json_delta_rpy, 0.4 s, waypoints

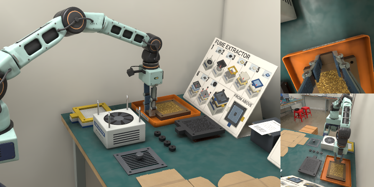R 666 181 30, 0 0 -100, -6 100 0, 31. Base. Camera -48 -1366 806, 37 85 -38, 92 -39 1

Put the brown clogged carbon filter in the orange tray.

{"arm": {"position": {"x": 0.5, "y": 0.0, "z": -1.5}, "rotation": {"roll": 0.3, "pitch": -0.1, "yaw": -0.5}, "grip": 0.38}, "base": {"forward": -0.1, "left": -0.1, "turn_left": 0.0}}
